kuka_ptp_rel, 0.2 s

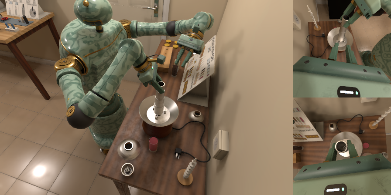R joints 106 39 -58 116 -145 121 9, 544 -137 305, 54 20 -82, 35 -94 0, 32. L joints 108 22 -61 71 -92 103 -76, 568 10 346, -13 -75 -64, -98 18 -1, 24. Torso joints 208. Base. Camera 721 -606 792, -31 59 -74, 88 47 0

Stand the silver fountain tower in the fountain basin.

R: PTP_REL {A1 -0.56, A2 0.08, A3 -0.10, A4 0.54, A5 -0.28, A6 -0.30, A7 0.47}
R: GRIP(21.6)
